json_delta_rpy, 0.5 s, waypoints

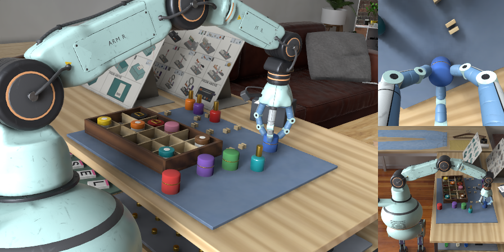R -57 -685 57, -1 -1 -100, 53 -85 1, 34, tips 0 -25 146, 22 12 146, -21 12 146. Base. Camera -789 271 518, 70 -62 -36, -64 -76 6

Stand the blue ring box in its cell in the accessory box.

{"arm": {"position": {"x": 38.2, "y": 30.0, "z": 44.7}, "rotation": {"roll": 0.1, "pitch": -0.2, "yaw": 1.7}, "grip": 0.13, "thumb": {"thumb_x": 0.0, "thumb_y": 11.4, "thumb_z": -5.1}, "index": {"index_x": -15.5, "index_y": -8.1, "index_z": -7.0}, "middle": {"middle_x": 15.5, "middle_y": -9.0, "middle_z": -8.0}}, "base": {"forward": 0.0, "left": -0.2, "turn_left": 0.0}}
